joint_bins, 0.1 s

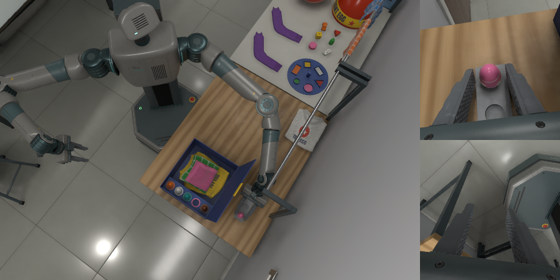R joints 91 87 -93 123 -75 76 -56, 420 -408 113, 0 34 -94, -100 1 0, 51. L joints 86 43 -111 60 138 -33 -54, 853 323 36, 51 -49 -70, -70 -72 0, 48. Torso joints 635. Base. Camera 907 132 1586, -29 7 -95, 18 98 1

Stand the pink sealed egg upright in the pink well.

128 128 128 128 128 128 128 101 128 128 128 128 128 128 128 96 128 128 128 128
